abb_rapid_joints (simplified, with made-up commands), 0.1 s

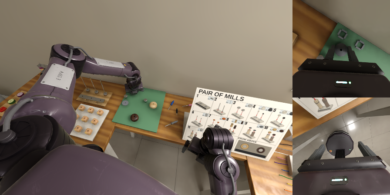R joints -2 1 -29 117 0 -114 29, 371 -56 90, 0 0 -100, 0 -100 0, 110. L joints 86 51 -122 74 -46 -18 -21, 584 455 28, 32 32 -89, 70 -71 0, 40. Torso joints 790. Base. Head 33 49. Camera 120 45 678, 54 36 -76, 55 -84 0
T_ROB_R: MoveAbsJ [-2.5,1.5,-29.3,117.2,0.0,-114.3,29.4], v10, fine, tool0;
T_ROB_R: g_MoveTo 110.0;
T_ROB_L: MoveAbsJ [86.3,51.3,-121.9,73.7,-46.4,-18.5,-21.1], v10, fine, tool0;
T_ROB_L: g_MoveTo 40.0;
Set_torso [790.0];
Set_base [0.0,0.0,0.0];
Set_head [33.2,49.2];

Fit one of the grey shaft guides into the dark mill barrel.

T_ROB_R: MoveAbsJ [-2.5,1.5,-29.4,117.2,0.0,-114.3,29.4], v10, fine, tool0;
T_ROB_L: MoveAbsJ [87.8,52.3,-121.4,75.2,-48.0,-18.8,-21.1], v60, fine, tool0;
T_ROB_L: g_MoveTo 36.2;
Set_base [0.0,-0.2,0.0];
